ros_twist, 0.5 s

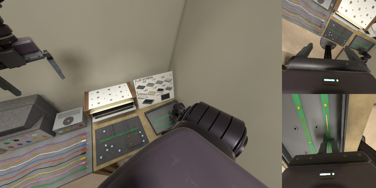R 214 -534 16, 0 0 -100, -95 30 0, 15. L 512 23 604, 0 0 -100, 0 -100 0, 110. Base. Head -43 47. Camera 113 -57 805, 50 -46 -73, -68 -73 0

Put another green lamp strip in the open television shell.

right_twist: {linear: {x: 0.000, y: 0.000, z: -0.003}, angular: {x: 0.00, y: 0.00, z: -0.01}}
right_gripper: {position: 0.030}
left_twist: {linear: {x: 0.000, y: 0.000, z: 0.000}, angular: {x: 0.00, y: 0.00, z: 0.00}}
left_gripper: {position: 0.110}
cmd_vel: {linear: {x: 0.000, y: 0.000}, angular: {z: 0.000}}
head: {pan: 0.00, tilt: 0.00}
